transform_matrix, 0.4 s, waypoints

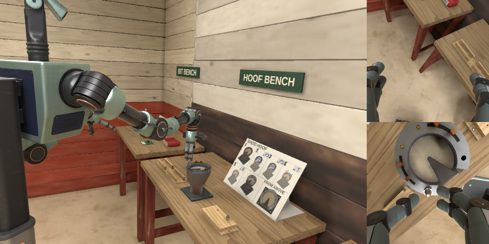R 662 -288 202, 0 0 -100, -98 -21 0, 26, tips 0 -22 146, 12 21 147, -12 21 147. L 545 235 279, 67 -1 -75, 27 -93 25, 126, tips 0 75 145, 12 -74 147, -12 -74 147. Base. Camera -456 -837 675, 86 46 -22, 48 -87 4
right matrix: 0.208 -0.978 -0.001 0.662 -0.978 -0.208 -0.001 -0.288 0.001 0.001 -1.000 0.202; gripper: 0.026; thumb: 0.000 -0.022 0.146; index: 0.012 0.021 0.147; middle: -0.012 0.021 0.147
left matrix: 0.695 0.272 0.666 0.545 0.369 -0.930 -0.006 0.235 0.617 0.249 -0.746 0.279; gripper: 0.126; thumb: 0.000 0.075 0.145; index: 0.012 -0.074 0.147; middle: -0.012 -0.074 0.147
base: 0.000 0.000 0.000

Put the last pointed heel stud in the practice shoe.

right matrix: 0.778 -0.629 0.001 0.628 -0.629 -0.778 0.000 -0.342 0.001 0.000 -1.000 0.215
left matrix: 0.696 0.272 0.665 0.545 0.369 -0.930 -0.006 0.235 0.616 0.249 -0.747 0.279; thumb: 0.000 0.074 0.146; index: 0.012 -0.073 0.146; middle: -0.012 -0.073 0.147
